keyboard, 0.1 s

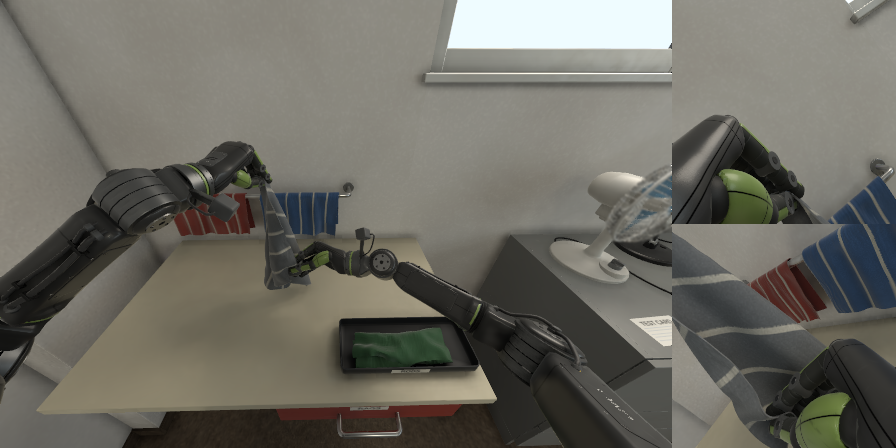R -107 405 397, -90 25 -36, -37 0 93, 0, tips 12 42 125, 21 52 126, 4 52 126, -13 47 122, -27 49 109. L -150 189 439, 27 67 69, -25 74 -62, 0, tips 12 -43 124, 22 -48 125, 2 -48 125, -13 -47 122, -28 -49 109. Base. Head 0 34. Camera 1380, 0 57 82, 100 0 0

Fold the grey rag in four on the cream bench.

R> d5 r2 w1 i1 q2 l2 L> a1 f1 s2
